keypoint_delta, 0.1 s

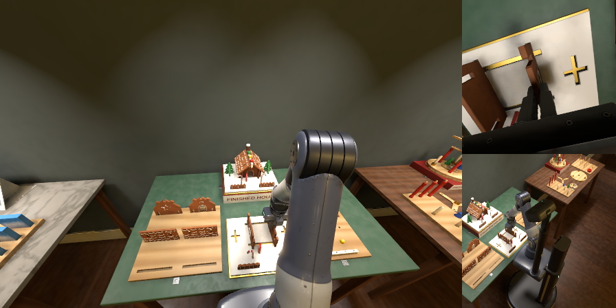R 198 704 392, 0 100 1, 100 0 9, 7. Base. Camera 782, 0 59 81, 100 0 0

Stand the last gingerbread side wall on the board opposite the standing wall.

R500500500487501498513501500 B500500500
